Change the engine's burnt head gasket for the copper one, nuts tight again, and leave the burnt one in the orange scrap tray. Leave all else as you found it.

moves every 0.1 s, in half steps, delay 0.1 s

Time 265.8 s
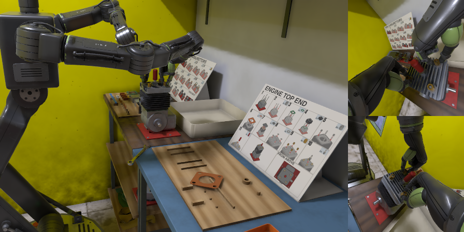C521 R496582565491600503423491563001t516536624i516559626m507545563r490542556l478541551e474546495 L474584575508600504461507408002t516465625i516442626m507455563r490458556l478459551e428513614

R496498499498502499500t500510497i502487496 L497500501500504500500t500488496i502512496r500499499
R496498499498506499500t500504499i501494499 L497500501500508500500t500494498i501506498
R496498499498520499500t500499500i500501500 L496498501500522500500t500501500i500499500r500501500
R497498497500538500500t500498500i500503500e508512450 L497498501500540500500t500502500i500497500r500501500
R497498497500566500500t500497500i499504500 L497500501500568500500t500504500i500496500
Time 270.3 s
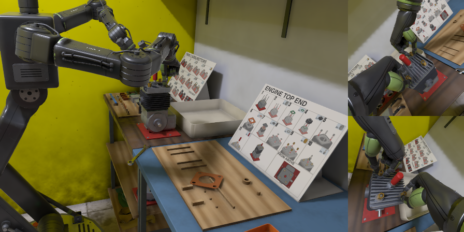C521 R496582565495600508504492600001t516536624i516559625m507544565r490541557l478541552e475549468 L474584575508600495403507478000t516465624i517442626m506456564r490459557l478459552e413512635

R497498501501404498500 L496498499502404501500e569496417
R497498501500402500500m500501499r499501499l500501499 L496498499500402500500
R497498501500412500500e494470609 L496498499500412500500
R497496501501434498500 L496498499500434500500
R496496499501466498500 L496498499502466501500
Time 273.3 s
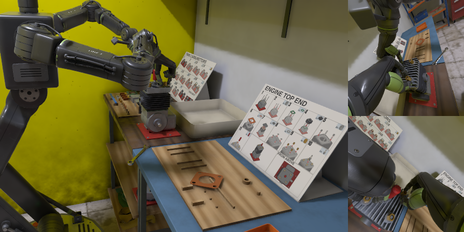C521 R495582565504600509589492544008t514531624i515563626m506543572r490540566l478540559e475553474 L474584575507598484433517572009t515470624i516436626m506456574r490460566l479461559e399520648

R498498499500522500500m500500502l501499501 L496496499499524497500
hold
L498498495
hold
hold
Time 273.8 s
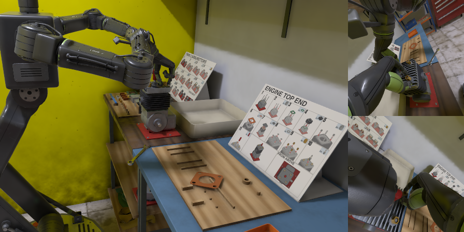C521 R495582565505600509593492535008t514531624i515563626m506543574r490540566l479539560e475553476 L474583575507598483441518579009t515470624i516436626m506456574r490460566l479461559e399526649

Ri500498500 L498498499500502500500t500499500i500503500
Rt501504501i501495500 L498498499500510500500t500495500i500507500
Ri501495500 L498498499500518500500
R498496499500498500500t501504500i501494500 Lt500495500i500505500
R498498499500494500500t500506500i500499500 L499500497500500500500t500495500i500502499
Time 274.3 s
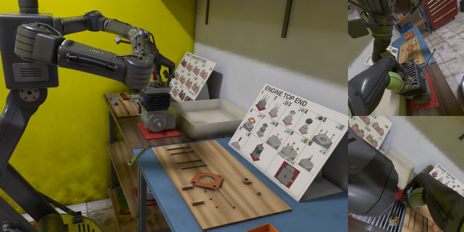C521 R496582565505600509593493536003t515534625i516560626m506543574r490540566l479539560e475553476 L474583575505598482448518584003t515466625i515440627m506456574r490460566l479461559e400529649

R498498499501484498500t500502499i500497499 L498500499500484500500t500497499i501508498
R497498497501472498500t501507498i501492498m500500499r500500499l500500499 L496498499502470501500t501492497i502512496m500501498r500500498l500500499
R499498497500464500500t501511496i502487496m500500497r500500497l500500497 L497498497502462501500t501488495i503517494m500500497r500500497l500500497e494440493
R499498497500462500500t501513495i503485494l501500497 L497500497501460503500m500500497
R499498497502462501500m500500497r500500497 L496498499501460503500t502488496m500500497r500500497l501500497
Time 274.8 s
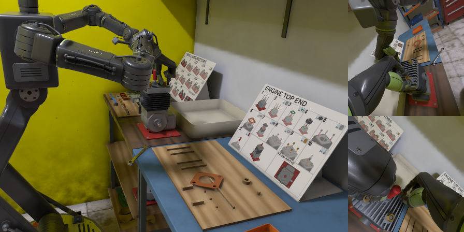C521 R496582565503600509581492559000t516536624i516559626m506544572r490540564l479539557e474553470 L474584575509598485428517567001t515465624i516442626m506456571r491460563l479461557e399517648

R498496499502462501500t500513496i502485495m500500497r500500497l501501497 L494498500503462503500i502515495m500500497r500500497e502466488
R498496499500460500500m500500497 L494498498503458503500m500500497l501499498
R498496499500452500500m500500497r500500497l500500498 L494500498502448505500m500500497r499500497l500500498
R498498499500446500500m500500497r500500497l500500498 L494500498502442507500
R498498499501440498500 L496498499502436507500m500500497r500499497l500500498
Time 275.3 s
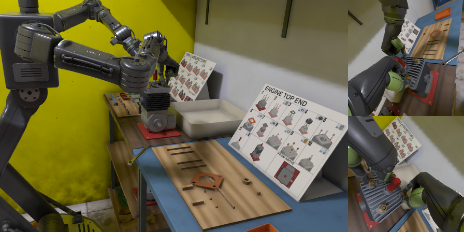C521 R496582565499599510549492587000t515536624i516559626m507544567r490540560l479540554e474553465 L474583575510599491405512530000t515464624i516441626m507456567r490460559l479461554e401514645

R498498499501430498500m500500497r500501497l500501498e503488503 L496500499501426509500
R498498499500422500500 L496500499501416509500
R498498499500414500500 L496500499500408506500m500499497r499499499l500499499e569490434
R498498499500410500500m500501498r500501499l500501499 L496500499501404503500
R497498501501408498500 L494500500502404501500e568498418
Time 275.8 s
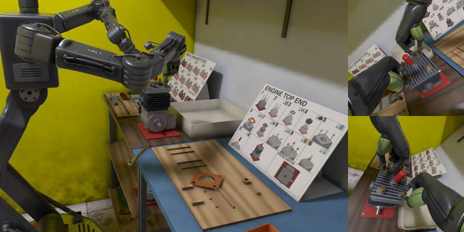C521 R496582565493600507476492597000t515536624i516559626m507544564r490541557l478541552e475552473 L474583575509600498412507453002t516465624i516443626m507455563r490459557l479459552e417512631

R497498501501410498500 L494500498500406500500t501487496r500499499l500499499
R496498501501422498500t502513496r500501499 L496498499499418502500
R496498501499438497500e492466586 L496498499499436502500e533508446
R496496501499462497500 L494498498502462501500
hold
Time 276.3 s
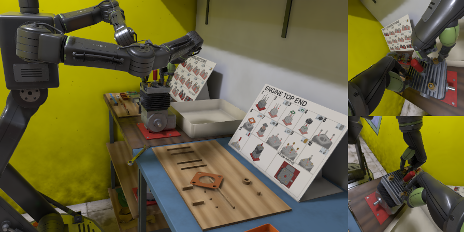C521 R496582565492600502423492563001t515535625i516558626m507545563r490542556l478541551e474546495 L474583575508600504460507409002t515466624i516443626m507455563r490458556l478458551e428514615

hold
hold
hold
R496498499500502500500t501508498i501492498 L496500499497504501500t500492498i501508498r500499500
R496498499500506500500t500501500i500499500 L496500501497508501500t500499500i500501500r500500499
R497498497500520500500t500498500i500502500 L496500501500522500500t500502500i500498500r500501500
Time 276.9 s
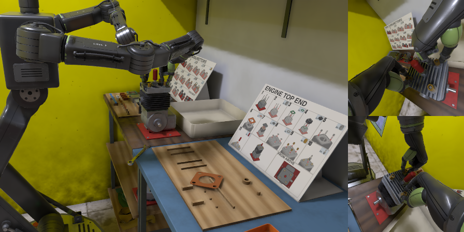C521 R496582565492600502424492564002t514535625i516559626m507545563r490542556l478541551e474546494 L474583575508600503458506409003t516466625i516442627m507455563r490458556l478458551e428514615

R497498497500538500500t500496500i499504500 L496500501500538500500t500504500i500497500r500501500
R497500497500566500500t500495499i499505499m500500502r500499502l500499501 L497498501500566500500t499506500i499494499m500500502r500501502l500501501
R497498497500590500500t501496500r500499504l500499503e502518396 L497498501500592500500t499504500i499494499m500501505r500501506l501503503e447494576
R496498499502596501500t501498500i500502499m500499507 L497498501500596500500t499500500i499496499m500503506r500500505l501502505
R496498501502592501500m500499504r500499506l501499505 L497496501498592499500i500499500m500500505r500500503e436508575
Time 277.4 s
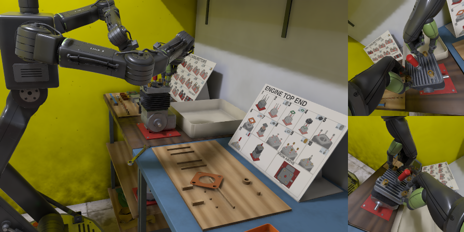C521 R496582565494600507479492597010t515530625i515564625m507544566r490541560l478540554e475550472 L473584575508600499412507453011t515471625i515435625m507456567r490460561l479461554e417513631

R496498501501588503500t500501500i500499500m500498505 L497496501499588497500i500501500m499499504r500500502l500500502
R496496501501584503500m500499504r500499505l500500503e495496466 L499496502498584493500m499499504r500500502l500499503e438514560
R494500500500580500500r500500502l500500502e494526493 L499500502498582493500m500500502l500500504
R496498499500568500500r500500502l500500502e493544512 L499496502496568492500i500501500m500500502r500500502l500500503
R500496500502552501500m499501502e495538519 L499496502496548492500m500500502r500500502
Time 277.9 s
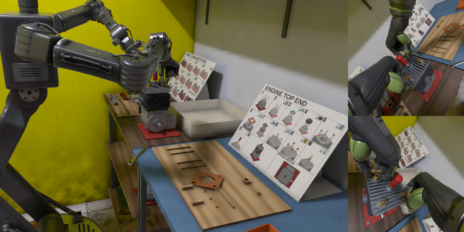C521 R495582565499599510551492586008t515530625i515564626m507543572r490540565l478540558e473554465 L473584575509599492404511527009t515470625i515436626m506456572r490459564l479461559e402515645

R501498498500540500500 L500498500498538495500r500500502e483482506
R499498497500536500500 L498496499498536495500
R497498497500536500500 L498496499498536495500m500500501
R496500499499538502500 L500498500498536495500
R496498501498538499500 L502498501499538496500e500536513
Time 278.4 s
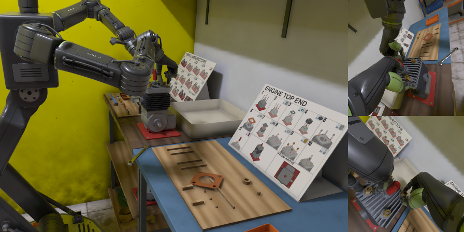C521 R495582565502599510579492561008t515530625i515564626m506543574r490540566l478540559e473557470 L473583575510599486420516558009t515470625i515436626m506456574r490459565l478461559e399511646

R497498501498538499500 L500498500499540497500
R498498499500540500500 L498500499498542499500e504584518
R496498499500532500500 L496498499498534499500
R496498499500516500500 L496498499500518500500
hold
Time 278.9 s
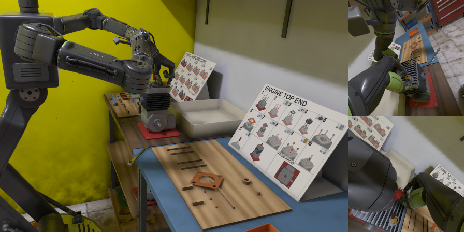C521 R495582565505599509593492536008t515530625i515564626m506543574r490540566l478540559e474557477 L474584576506598483441518579009t515470625i515436626m506456574r490459565l478461559e399526649

hold
R499498497
hold
Rt500505500i501495500 Lt500495500i500505500
R498498499500506500500 L498498499500506500500t500494500
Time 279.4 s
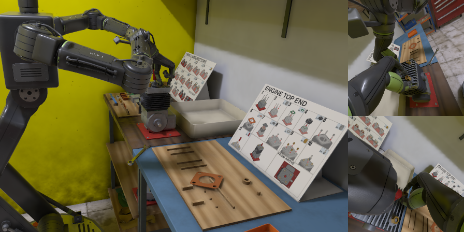C521 R495582565505599509593492536007t515531625i515563626m506543574r490540566l478540559e474557477 L474584575506598483441517579007t515469625i515437626m506456574r490459565l478461559e399526649

R498496499500510500500t500505500i501494500 L499498497500512500500t500494500i501506500
R498496499500508500500t500505500i500499500 L499498497500510500500t500495500i500501500
R499498497500500500500t500502499i500497499 L496498499501500498500t501496499i501505499
R499498497500482500500t501507497i501492497m500500499r500500499 L496500499501482498500t501492497i502510497m500500498r500500499l501500499
R499498497500466500500t502511496i502487496m500500497r500500497l500500497 L497500497500466500500t501488495i502515495m500500497r500500497l501500497
